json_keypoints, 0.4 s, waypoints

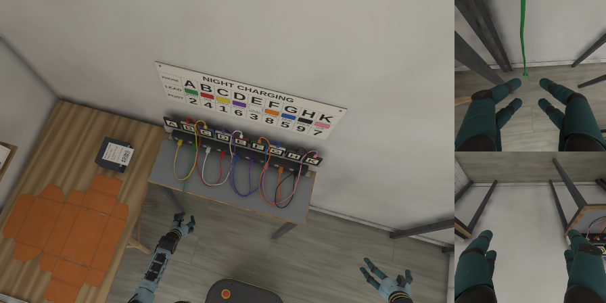R 390 -349 1056, 57 0 -82, 0 100 0, 112, tips 19 -66 131, 19 66 131, -19 66 131, -19 -66 131. L 425 401 554, 65 -8 -75, -9 -100 3, 27, tips 19 22 131, 19 -22 131, -19 -21 131, -19 21 131. Base. Camera 249 139 2227, 32 10 -94, 28 -96 0
{"right": {"points": [321.7, -349.5, 1154.7, 390.2, -415.3, 1056.1, 390.3, -283.6, 1056.2], "thumb": [18.6, -65.9, 131.1], "index": [18.6, 65.8, 131.2], "middle": [-18.6, 65.8, 131.2], "ring": [-18.6, -65.8, 131.2]}, "left": {"points": [346.3, 410.6, 644.4, 422.6, 377.9, 554.7, 426.8, 424.6, 553.5], "thumb": [18.8, 21.6, 131.3], "index": [18.6, -21.5, 130.9], "middle": [-18.6, -21.3, 131.1], "ring": [-18.6, 21.2, 131.1]}, "base": [0.0, 0.0, 0.000]}

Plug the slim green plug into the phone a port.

{"right": {"points": [322.3, -349.4, 1154.8, 390.5, -415.2, 1056.0, 390.6, -283.5, 1056.2], "thumb": [18.6, -65.8, 131.2], "index": [18.6, 65.7, 131.2], "middle": [-18.6, 65.7, 131.2], "ring": [-18.6, -65.7, 131.2]}, "left": {"points": [358.8, 430.0, 597.6, 438.3, 389.5, 513.9, 447.0, 435.7, 513.1], "thumb": [18.8, 21.4, 131.2], "index": [18.6, -22.2, 131.2], "middle": [-18.6, -21.5, 131.5], "ring": [-18.6, 21.3, 131.5]}}
